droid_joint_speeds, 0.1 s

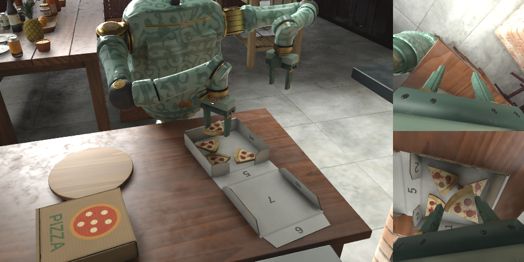R joints 86 13 -77 99 121 -126 12, 457 -7 100, -1 0 -100, -90 -43 1, 70. L joints 118 79 -102 139 131 -111 25, 349 313 154, -1 1 -100, 94 34 -1, 60. Torso joints 243. Base. Camera 1359 -466 718, -78 33 -53, 41 91 -3

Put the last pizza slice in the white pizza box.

[-0.06, -0.61, -0.06, -0.47, -0.20, 0.04, -0.09, 0.37, 0.03, 0.00, 0.01, 0.00, 0.04, -0.03, 0.02, 0.46, -0.008, 0.000, 0.000, 0.00]
